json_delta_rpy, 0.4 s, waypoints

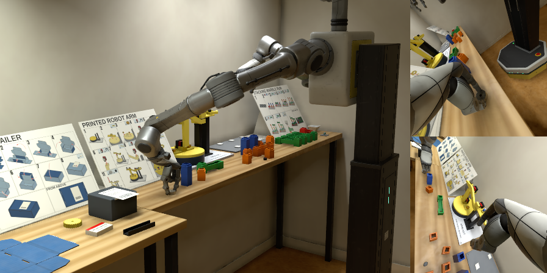R 528 -87 322, -1 0 -100, 73 68 -1, 22, tips 14 24 134, 16 78 135, 7 46 80, -11 43 71. L 460 555 16, 1 -1 -100, 1 100 -1, 12, tips 15 -30 134, 16 -69 135, 7 -47 77, -11 -44 69. Base. Camera -759 2057 604, 57 -80 -20, -82 -58 0

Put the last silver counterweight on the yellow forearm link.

{"right": {"position": {"x": -0.1, "y": -0.2, "z": 0.1}, "grip": 0.22, "thumb": {"thumb_x": 0.1, "thumb_y": -0.1, "thumb_z": 0.0}, "index": {"index_x": -0.1, "index_y": -0.6, "index_z": 0.0}, "middle": {"middle_x": -0.1, "middle_y": 0.2, "middle_z": 0.3}, "ring": {"ring_x": 0.0, "ring_y": 0.3, "ring_z": 0.0}}, "left": {"position": {"x": 12.3, "y": -15.4, "z": 38.9}, "grip": 0.00, "thumb": {"thumb_x": 0.9, "thumb_y": -16.3, "thumb_z": -4.7}, "index": {"index_x": 2.4, "index_y": 15.9, "index_z": -4.9}, "middle": {"middle_x": 0.1, "middle_y": -0.2, "middle_z": -4.7}, "ring": {"ring_x": 0.0, "ring_y": -0.5, "ring_z": -5.0}}}
